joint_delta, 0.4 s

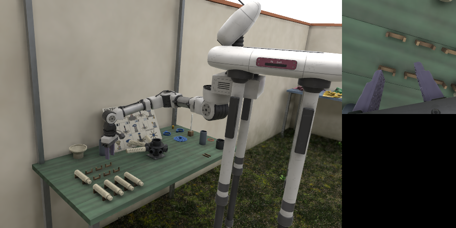R joints 30 86 -102 90 86 -78 49, 768 139 94, 0 0 -100, -21 98 0, 47. Torso joints 666. Base. Camera -104 1204 744, 42 -87 -28, -89 -45 6

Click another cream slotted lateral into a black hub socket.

R313468518318506501717500 B500500500
